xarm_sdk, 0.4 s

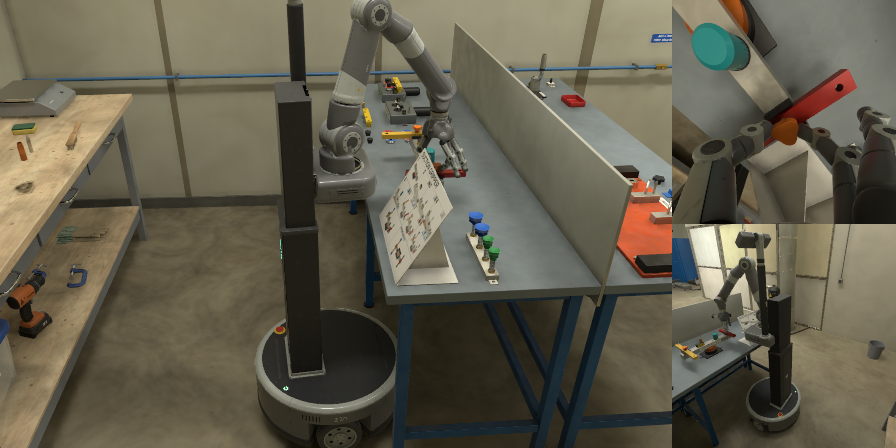R 424 119 160, 0 0 -100, 72 -70 0, 28, tips 0 -26 175, 30 102 173, 0 25 177, -30 102 173. Base. Camera -217 -1758 1078, 12 85 -51, 99 -15 -1
arm.set_servo_cartesian([424.2, 118.9, 159.8, 179.7, 0.1, 45.8])
arm.set_gripper_position(158)
arm.move_thumb(0.0, -26.4, 175.2)
arm.move_index(30.3, 102.4, 172.8)
arm.move_middle(0.0, 25.2, 177.1)
arm.move_ring(-30.3, 102.3, 172.8)
base.move(0.0, 0.0, 0.0)

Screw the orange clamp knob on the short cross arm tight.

arm.set_servo_cartesian([426.1, 119.2, 160.6, 180.1, 0.0, -0.1])
arm.set_gripper_position(76)
arm.move_thumb(0.0, -1.8, 164.7)
arm.move_index(30.3, 95.7, 175.6)
arm.move_middle(0.0, -12.8, 160.1)
arm.move_ring(-30.3, 97.3, 175.7)
base.move(0.1, 0.1, 0.0)
